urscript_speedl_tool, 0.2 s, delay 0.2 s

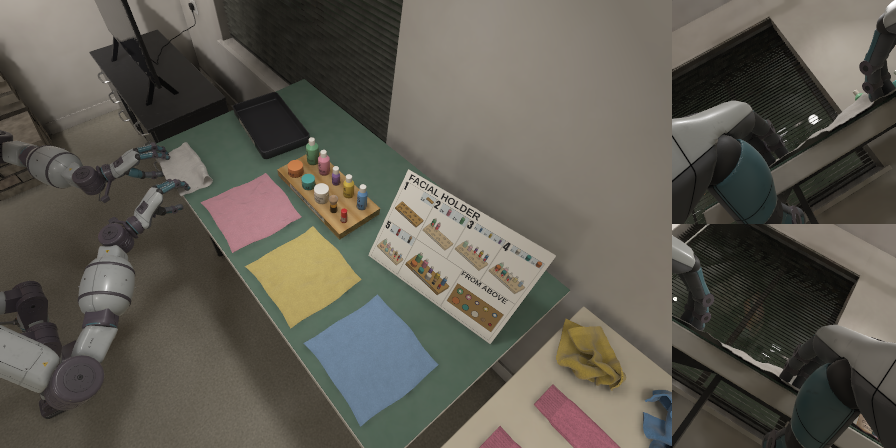R -561 1072 939, 58 53 62, 35 -85 39, 66, tips 21 14 153, 30 101 155, 6 101 155. L -670 1072 1098, 75 53 40, -47 85 -24, 65, tips 21 -15 153, 30 -101 155, 6 -101 155. Base. Camera 1054, -1 80 60, 100 1 0

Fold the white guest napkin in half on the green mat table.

speedl(in_tool([0.001, -0.007, 0.004, 0.00, 0.00, 0.00]), a=5) # right
rq_move(113) # right
set_thumb([0.000, 0.000, 0.000]) # right
set_index([0.000, 0.000, 0.000]) # right
set_middle([0.000, 0.000, 0.000]) # right
speedl(in_tool([0.000, 0.005, 0.003, 0.00, 0.00, 0.00]), a=5) # left
rq_move(115) # left
set_thumb([0.000, 0.000, 0.000]) # left
set_index([0.000, 0.000, 0.000]) # left
set_middle([0.000, 0.000, 0.000]) # left
set_base([0.000, 0.000, 0.00])
